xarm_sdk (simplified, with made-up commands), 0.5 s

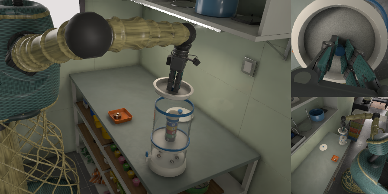R 650 -407 405, -6 5 -100, -61 -79 -1, 18. Base. Camera 162 -1319 884, 33 82 -47, 94 -33 7
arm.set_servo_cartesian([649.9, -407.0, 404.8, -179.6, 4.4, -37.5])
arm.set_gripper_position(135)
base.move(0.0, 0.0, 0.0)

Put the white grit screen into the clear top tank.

arm.set_servo_cartesian([643.5, -443.8, 379.5, -180.0, 5.3, -37.5])
arm.set_gripper_position(1)
